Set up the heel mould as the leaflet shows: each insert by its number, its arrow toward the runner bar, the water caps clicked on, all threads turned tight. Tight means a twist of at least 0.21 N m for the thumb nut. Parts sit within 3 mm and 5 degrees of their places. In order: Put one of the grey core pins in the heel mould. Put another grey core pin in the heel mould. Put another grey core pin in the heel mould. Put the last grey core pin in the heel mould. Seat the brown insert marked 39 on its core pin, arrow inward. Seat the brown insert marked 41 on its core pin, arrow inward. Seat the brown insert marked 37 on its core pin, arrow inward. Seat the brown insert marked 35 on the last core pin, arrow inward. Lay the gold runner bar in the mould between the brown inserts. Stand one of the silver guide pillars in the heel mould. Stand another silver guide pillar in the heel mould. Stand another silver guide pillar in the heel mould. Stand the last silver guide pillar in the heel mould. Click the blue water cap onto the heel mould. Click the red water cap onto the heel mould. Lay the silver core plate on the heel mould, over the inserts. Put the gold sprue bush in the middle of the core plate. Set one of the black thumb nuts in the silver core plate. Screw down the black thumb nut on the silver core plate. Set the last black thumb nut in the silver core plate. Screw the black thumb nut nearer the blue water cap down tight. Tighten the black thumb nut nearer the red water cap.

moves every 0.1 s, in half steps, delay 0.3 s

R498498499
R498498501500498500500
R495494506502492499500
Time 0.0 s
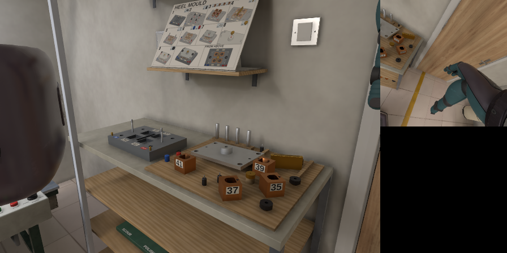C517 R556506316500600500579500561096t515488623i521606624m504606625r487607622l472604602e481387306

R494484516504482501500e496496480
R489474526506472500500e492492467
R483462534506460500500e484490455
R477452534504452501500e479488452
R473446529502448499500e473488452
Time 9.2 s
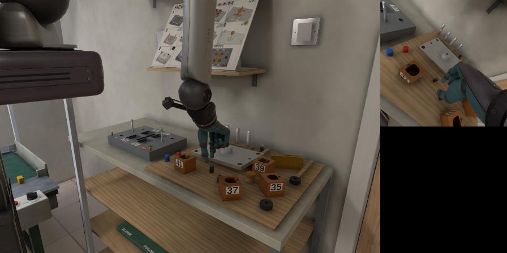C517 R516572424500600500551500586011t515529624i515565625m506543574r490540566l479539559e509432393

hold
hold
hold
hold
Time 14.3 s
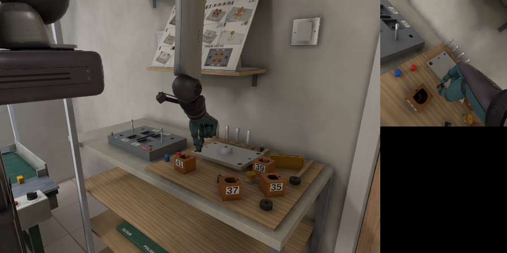C517 R507569444501600500542499591002t515535624i516558625m507545563r490542556l478542551e504431407

R406464612502474499500
R407468614502474499500
R405472614502474499500
R407476614502474501500
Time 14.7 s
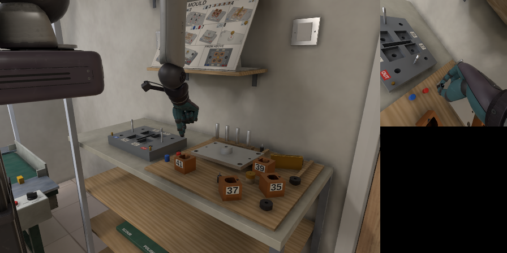C517 R492563462501600501529499596002t515535624i516558625m507545563r490543556l478542551e494425419

R405480614502474501500
R407486614502474499500
R406492612502474499500
R409502607502476499500
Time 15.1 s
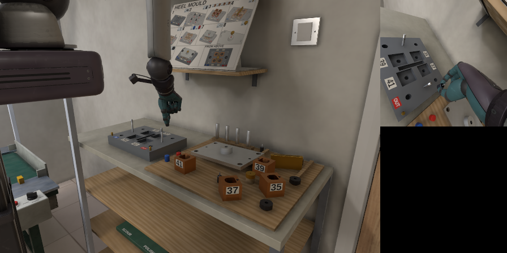C517 R477559480500600502515498599002t515535624i516558625m507545563r490543556l478542551e482422429

R418516596500478500500
R432534581500482500500
R451550559502486499500
R469562534
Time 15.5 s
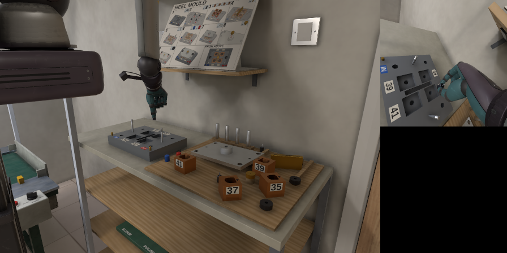C517 R462558498500600503500497600002t515535624i516558625m507545563r490543556l478542551e473424438

R484568515
R493570506
R498564501
R499552498
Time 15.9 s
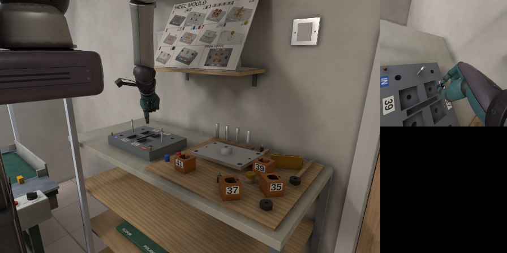C517 R454566508500600503493497600002t515535624i516558625m507545563r490543556l478542551e468432445

R499534498
R499520498
R499512496
R499506496
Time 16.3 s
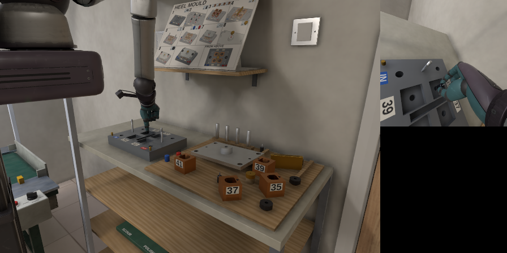C517 R453576509500600503493497600002t515535624i516558625m507545563r490543556l478542551e468442450

hold
R499500498
hold
hold
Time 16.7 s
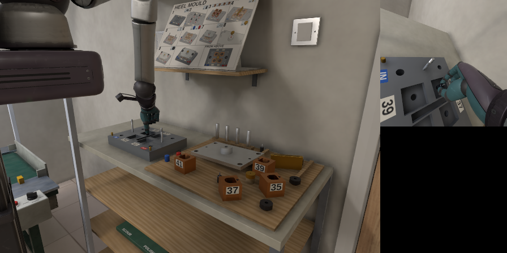C517 R453579509500600503493497600002t515535624i516558625m507545563r490543556l478542551e468445451

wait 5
R501498496
R501498496502500499500
hold
R501500496
R501502496
R499504498
R499504498
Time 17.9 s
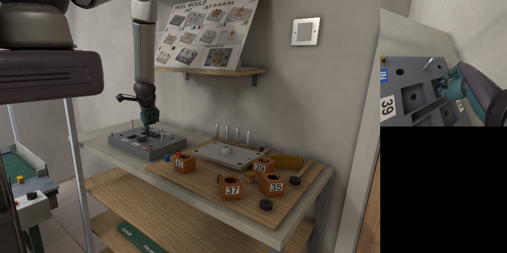C517 R454579508501600504493496600002t515535624i516558625m507545563r490543556l478542551e468445451

R499506498
Rt502513496
hold
hold
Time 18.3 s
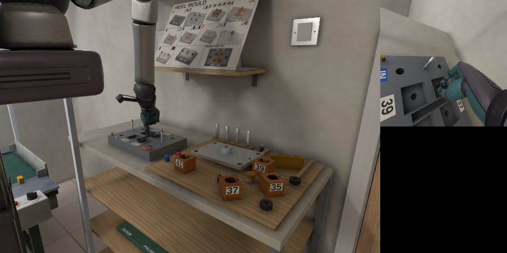C517 R454580508501600504493496600002t515535624i516558625m507545563r490543556l478542551e469446451

hold
hold
hold
hold
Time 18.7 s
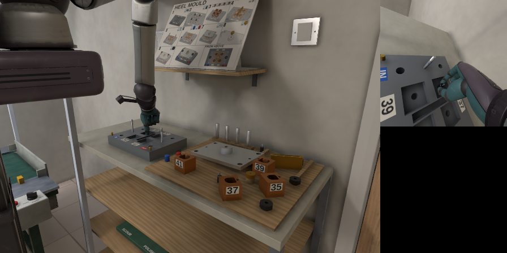C517 R454580508501600504493496600002t516535624i516558625m507545563r490543556l478542551e469447451

hold
R501502496
R501506498
hold
R499504498
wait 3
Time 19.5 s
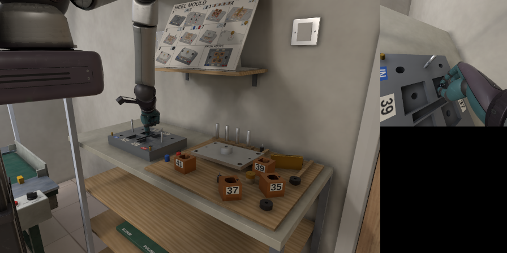C517 R454581508501600504493496600002t516535624i516558625m507545563r490543556l478542551e469448451

Rt500506498i501493498
Rt500499500i500499500
Rt500498500i500502500
Rt500496500i499504500
hold
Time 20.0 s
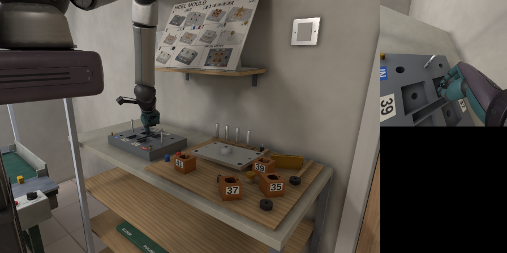C517 R454581508501600504493496600002t515535624i516559626m507545563r490543556l478542551e469448451

Ri500502500
Rt500497500
hold
hold
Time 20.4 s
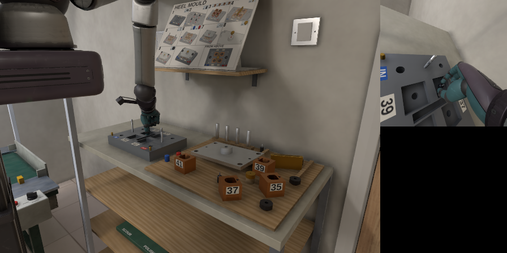C517 R454581508501600504493496600007t515532624i515563626m507545563r490543556l478542551e469448451

hold
R499482498
R501454496t501498501
R505422490502502499500t500500501i499501500m500500502r500499502l500499501
R514402477500504500500m500497504r501496503l501497503
R530404455500510500500m500500505r500499505l500499504
R550420429500516500500m500498506r500499504l501499503
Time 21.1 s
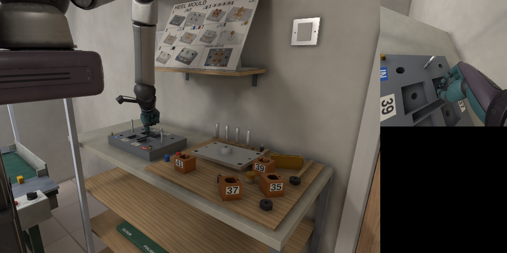C517 R454579508501600504493496600010t515529624i516563626m507545563r490543556l478542551e469446451

R566442405498522501500m500501507r500500507l500501504
R576460392498524501500l501499504
R581472386498526501500l501499504
R582480382498528501500m499500502
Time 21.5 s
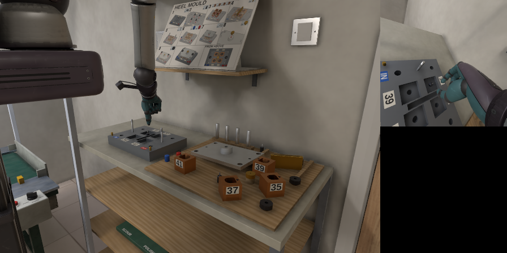C517 R458565503501600504497496600009t515530624i515564626m507544568r490541560l478540555e469431444

R582482382498528501500
R582484382498528501500m500500501
R582486382498528501500
R581490380498528501500
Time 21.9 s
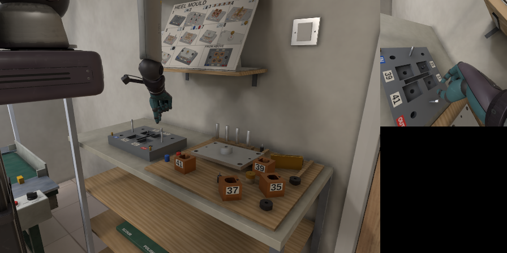C517 R471559486501600503512497599009t515530624i515564626m506544573r490540566l479539559e476423435

R582494382498528501500
R582496382498526501500
R583500381498528501500
R583504379498528501500
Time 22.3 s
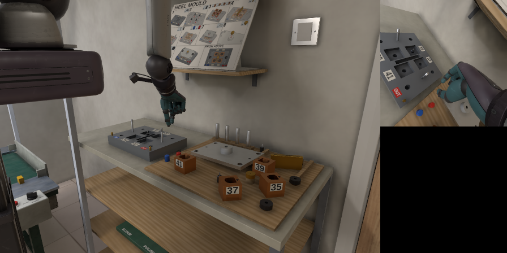C517 R484557467501600502527498596009t515530624i515564626m507544574r490540566l479539559e484420424

R582508382500528500500
R581512380499526502500
R582512382499526502500
R582514382498528501500
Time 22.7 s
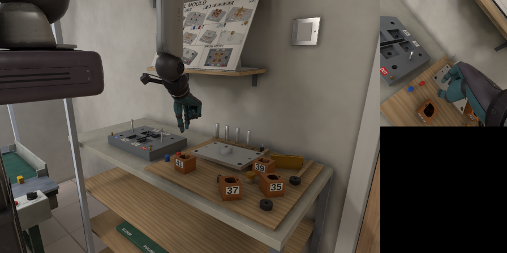C517 R498557449501600501542498591009t515530624i515564626m507544574r490540566l479539559e493418412

R579522387500528500500
R573536395500526500500
R558552414500520500500
R537566443
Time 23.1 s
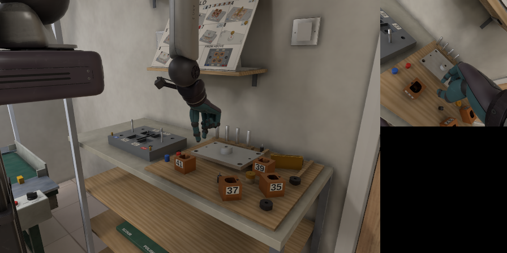C517 R512559430500600500555499584009t515530624i515564626m507544574r490540566l479539559e500420398

R517564472498506501500
R505552488
R501534496
R499522498
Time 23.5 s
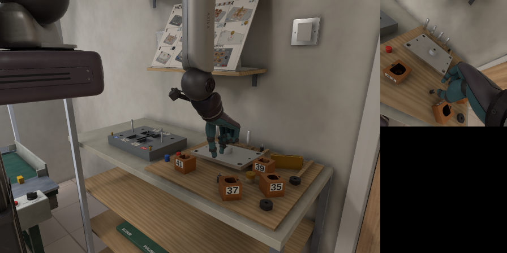C517 R523566416500600501565500576009t515530624i515564626m507544574r490540566l479539559e508427389

hold
R498506501
hold
R498502499
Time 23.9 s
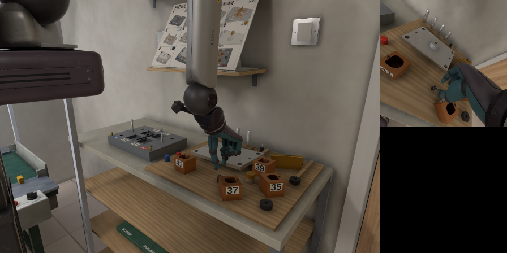C517 R523574414500600500565500576009t515530624i515564626m507544574r490540566l479539559e511434389

hold
hold
hold
hold
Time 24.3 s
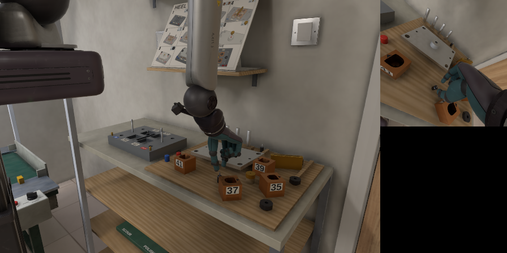C517 R523574414500600500565500576009t515530624i515564626m507544574r490540566l479539559e511435390

hold
hold
R498500501
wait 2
R496520501502500499500t500498500i500501500
R496542499
R496552499
R498546499
R498530499
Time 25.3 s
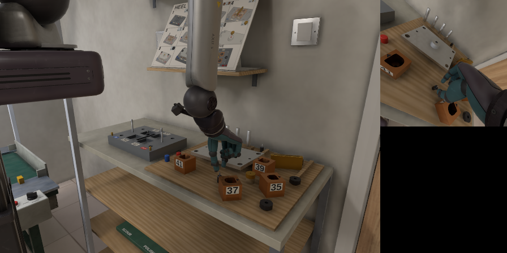C517 R523575414500600500565500576009t515529624i515564626m507544574r490540566l479539559e512436390

hold
hold
hold
hold
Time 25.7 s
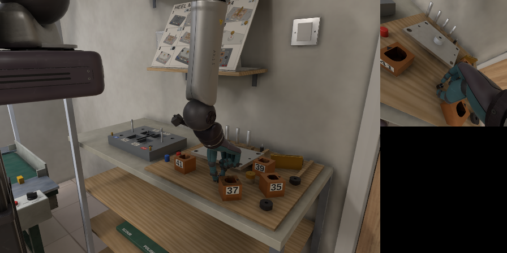C517 R523583414500600500565500576011t515528624i515565626m507544574r490540566l479539559e514444391

Rt500506500i501494500
hold
Ri501493500
Rt500505500i501493500
Rt500502499i500496499
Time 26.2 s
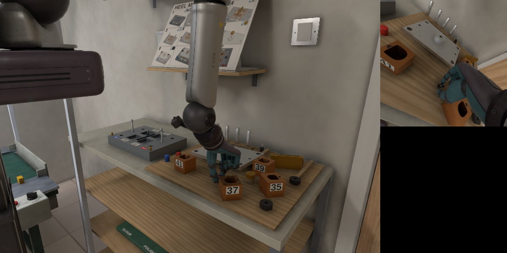C517 R523584414500600500565500576008t515530625i516563626m507544574r490540566l479539559e515445391

Rt500508498i501492497m500500498r500500499l500500499
Rt501513495i502487494m500500497r500500497l500500497
Rt501515495i502486495m500500497l501500497
Rt501516495i502486495m500500497r500500497
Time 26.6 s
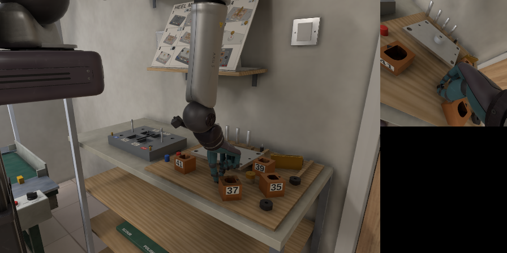C517 R523584414500600500565500576003t515533625i516558626m507544574r490540566l479539559e515445391

Rm500500497r500500497l501501498
Rm500500497l500500498
Rt502514495m500500497r500500497l500500498
Rm500500497r500500497l500500498
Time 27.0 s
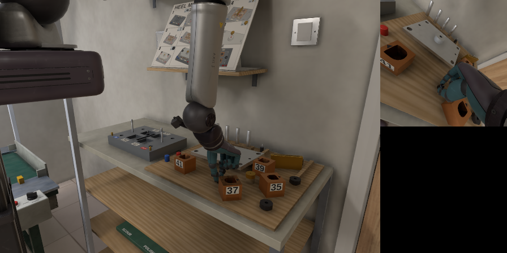C517 R523584414500600500565500576002t515534624i516558626m507544571r490540562l479539556e515445391

hold
R498494501m500500497r500501498l500501498
R491472511500498500500
R481450527500494500500
R461438558500486500500m500501498r499501498l500501499
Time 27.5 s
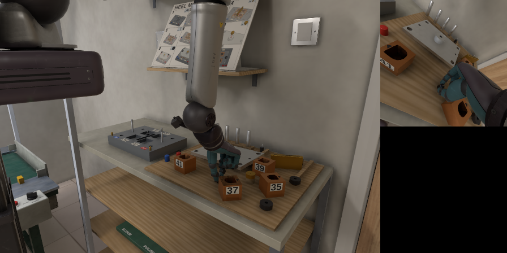C517 R523584414500600500565500576002t515534624i516558626m507544567r491540559l479539553e515445391

R444440584502476499500
R431444604502470499500
R424448610502470499500m500500499r500502499l500501499
R421450613500468500500
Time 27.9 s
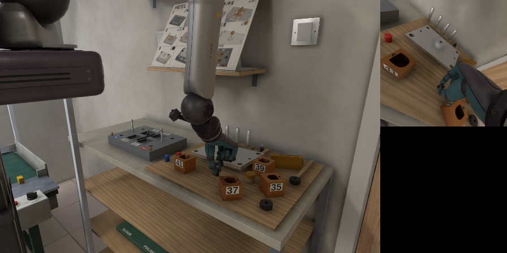C517 R521578418500600500563500577002t515534624i516558626m507544564r490541557l479540552e512439393

R421452613502468499500
R420456616502468499500
R422458617502468499500
R420462618502468501500
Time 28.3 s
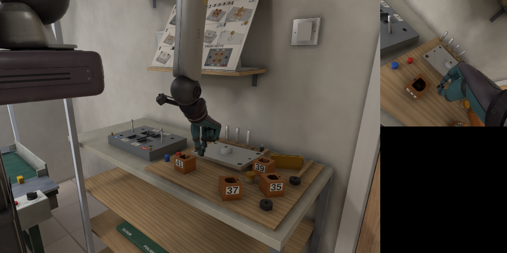C517 R509569435500600501550499587002t515534624i516558626m507545563r490543556l478542551e505431404

R420464618502468501500
R420470618502468499500
R420474618502466499500
R418480618502466499500
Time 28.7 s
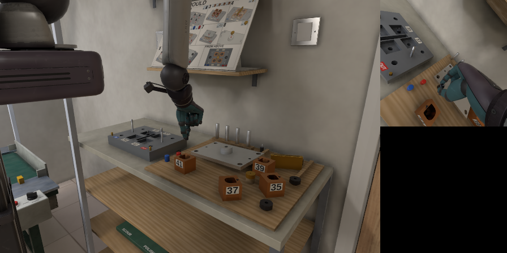C517 R496563454500600502533498594002t515534624i516558626m507545563r490543556l478542550e496425415

R420484618502466499500
R423494613502468501500
R429506605502472501500
R439526589502476501500
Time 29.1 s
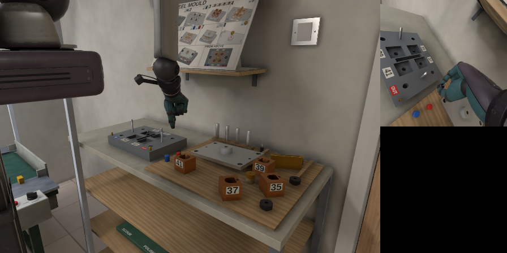C517 R483559473500600503515497599002t515534624i516558626m507545563r490543556l478542550e487422423

R452544569500480500500
R467558543
R484564524
R494566508502498499500
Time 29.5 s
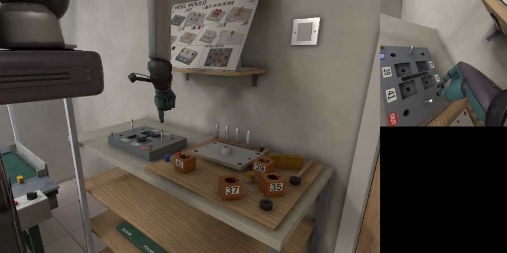C517 R471559491499600503499497600002t515534624i516558626m507545563r490543556l478542550e483426431

R498564501
R499554498
R499540496
R499526498
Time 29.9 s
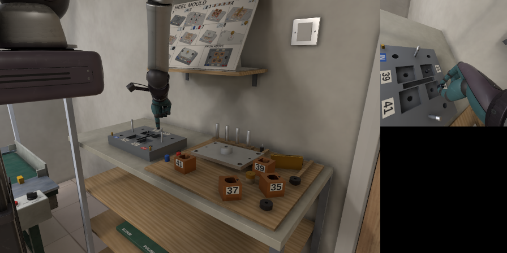C517 R467569497499600503493497600002t515534624i516558626m507545563r490543556l478542550e482436438

R499516496
hold
hold
R499500498
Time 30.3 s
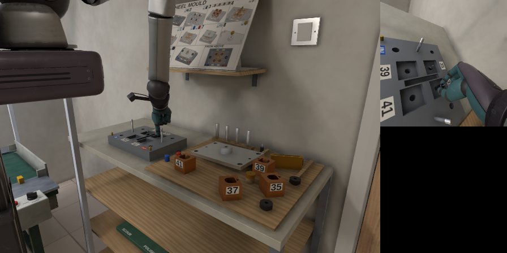C517 R467577497499600503493497600002t515534624i516558626m507545563r490543556l478542550e483443441

hold
hold
hold
R501498498
hold
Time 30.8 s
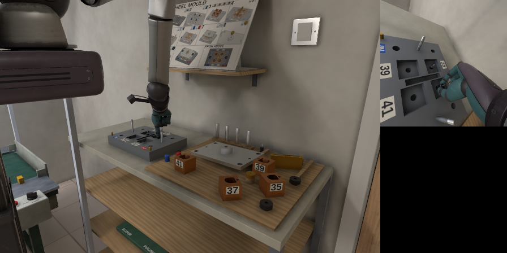C517 R467578497499600503493497600002t515534624i516558626m507545563r490543556l478542550e483444441

R503498495
R501498496
hold
hold
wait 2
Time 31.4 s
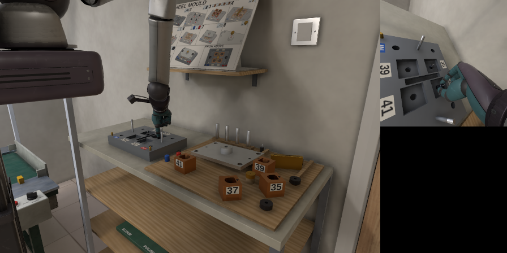C517 R467578497499600503493497600002t515534624i516558626m507545563r490543556l478542550e483444441

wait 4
R497500497501500498500
R497502497
R497504497
R499504498
R499504498
R499504498
R499506498
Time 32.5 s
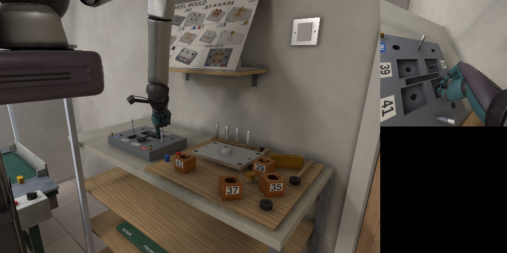C517 R467579497500600504493496600002t515534624i516558626m507545563r490543556l478542550e482444442

hold
hold
hold
Rt502514496i503485494
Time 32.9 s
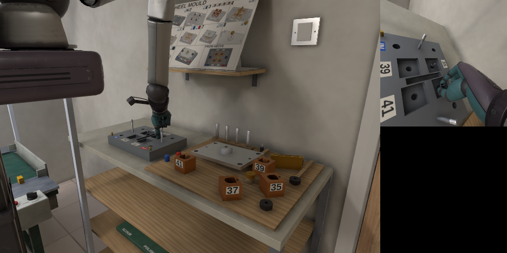C517 R467580497500600504493496600002t515534624i516558626m507545563r490543556l478542550e482445442

hold
hold
R499504496
R499508496502500499500
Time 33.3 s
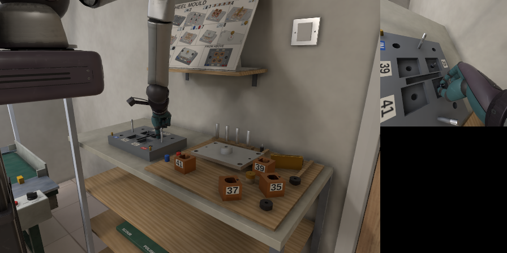C517 R467580497500600504493496600002t515534624i516557626m507545563r490543556l478542550e482446442

hold
hold
hold
R499500498
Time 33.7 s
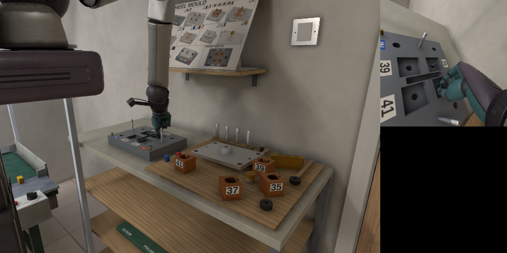C517 R467581497500600504493496600002t515534624i517557625m507545563r490543556l478542550e482446443

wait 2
Rt501507498i501493498
Rt500501500i500500501
Rt500498500i500502500
Rt500495500i500503499
Rt500495500i500503499
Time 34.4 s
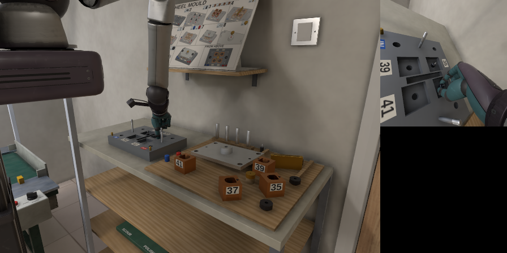C517 R467581497500600504493496600002t515534624i517558626m507545563r490543556l478542550e482447443

Rt500495500
Rt500496500
Rt500496501
Rt500496501
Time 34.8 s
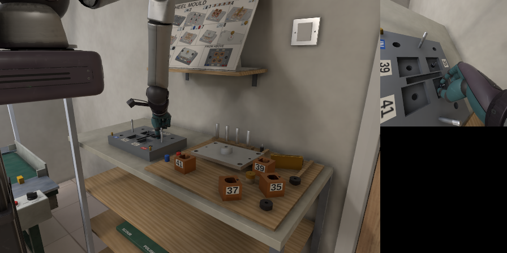C517 R467581497500600504493496600006t515532624i517561625m507545563r490543556l478542550e482447443

hold
R501484496
R503454495t500496501
R523438485t500499500i499501500m500499502r500499501l500499501
R557442466t500502500m500499506r500499502l501497503
R590462446i499501500m500498507r500498506l500499504
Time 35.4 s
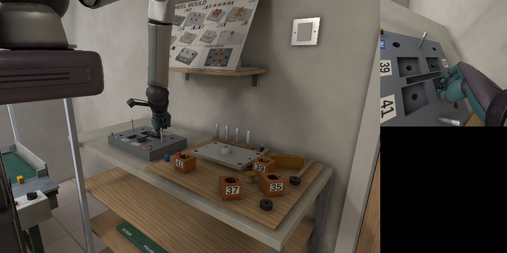C517 R467581497500600504493496600011t515528624i517563626m507545563r490543556l478542550e482447443

R614480435i499501500m500499507r500499504l501498504
R623492430t500501500m499500505r500497504l501499505
R627496429r500499505l501499504
R628498426500502500500m500500502l500500503
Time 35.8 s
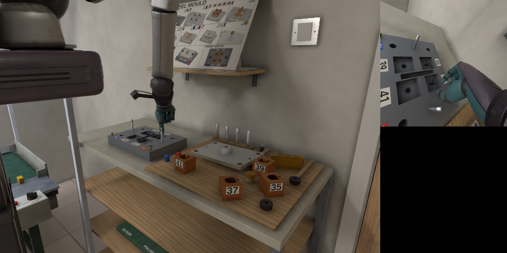C517 R474573493501600505493495600011t515528625i516564626m507544568r490542558l478540553e488439435

R629500428500504500500m500500502
R631500429499508498500r500500502l500500501
R632500431501514496500r500500501l500500501
R632498433500520494500
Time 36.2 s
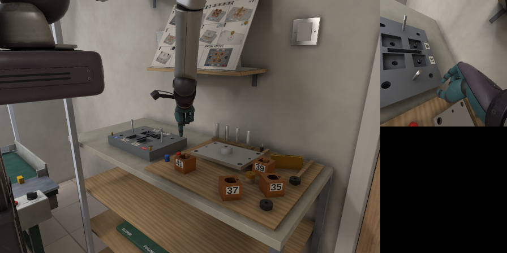C517 R494572482500600504493496600010t515529625i515565626m506543572r490540564l479539558e505442414

R631498436500524494500
R630500438498530494500
R631500442498534492500
R631500444497540490500
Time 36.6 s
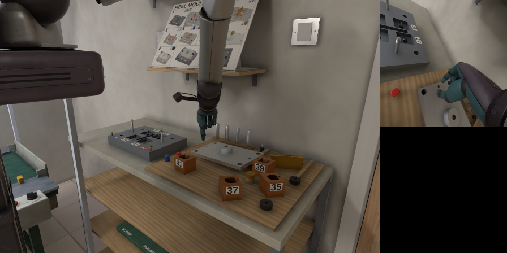C517 R516572472502600504499496600010t515529625i515565626m506543574r490540566l478539559e517452387

R633500448495546491500
R633500450495552489500
R636498453492556488500
R639496456492560486500
